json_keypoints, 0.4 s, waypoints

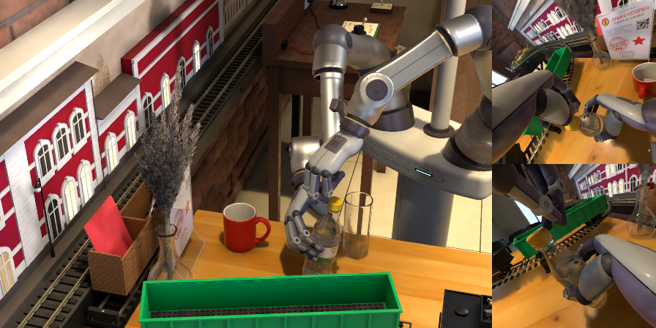R 649 198 856, 2 84 -55, 100 -1 2, 48, tips 12 16 136, 25 78 138, 6 83 137, -15 85 134. L 652 184 970, 0 -1 -100, -100 1 0, 0, tips 22 -59 128, 24 -66 137, 6 -54 132, -11 -28 71. Camera 1638 1093 1834, -56 -66 -51, -76 65 -1
{"right": {"points": [647.4, 97.4, 921.6, 615.5, 198.2, 855.5, 683.4, 197.6, 856.6], "thumb": [12.4, 16.2, 136.3], "index": [24.9, 78.4, 137.6], "middle": [5.5, 82.8, 137.4], "ring": [-14.9, 85.3, 133.7]}, "left": {"points": [651.4, 185.2, 1090.3, 642.0, 184.2, 970.2, 662.0, 184.1, 970.3], "thumb": [21.5, -59.1, 128.2], "index": [23.7, -65.6, 137.2], "middle": [5.5, -53.6, 131.6], "ring": [-11.0, -28.1, 70.7]}}

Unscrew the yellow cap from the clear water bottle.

{"right": {"points": [649.7, 93.1, 917.9, 625.3, 194.8, 853.3, 678.4, 193.9, 853.6], "thumb": [21.3, 68.2, 116.3], "index": [24.0, 54.6, 129.6], "middle": [5.5, 69.8, 133.4], "ring": [-15.3, 77.7, 132.7]}, "left": {"points": [650.0, 186.4, 1090.1, 641.0, 185.4, 970.1, 660.8, 187.7, 970.2], "thumb": [23.2, -83.6, 112.6], "index": [21.7, -38.2, 125.2], "middle": [5.5, -41.0, 125.0], "ring": [-11.0, -28.2, 70.1]}}
